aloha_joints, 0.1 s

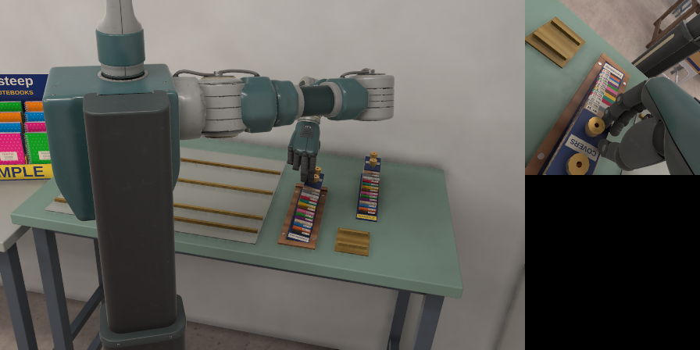R joints 71 81 -89 86 -73 104 30, 336 -458 80, 0 1 -100, -91 42 1, 10, tips 14 33 125, 24 59 126, 6 58 126, -10 40 66, -21 39 60. Torso joints 743. Base. Camera -854 7 768, 84 -24 -48, -25 -97 4
[1.241, 1.408, -1.553, 1.503, -1.274, 1.822, 0.520, 0.11, 0.014, 0.033, 0.125, 0.024, 0.059, 0.126, 0.006, 0.058, 0.126, -0.010, 0.040, 0.066, -0.021, 0.039, 0.060, 0.743, 0.000, 0.000, 0.000]

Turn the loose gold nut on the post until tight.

[1.240, 1.404, -1.553, 1.504, -1.274, 1.821, 0.524, 0.17, 0.014, 0.030, 0.125, 0.024, 0.061, 0.125, 0.006, 0.060, 0.126, -0.010, 0.040, 0.066, -0.021, 0.039, 0.060, 0.743, 0.000, 0.000, 0.000]
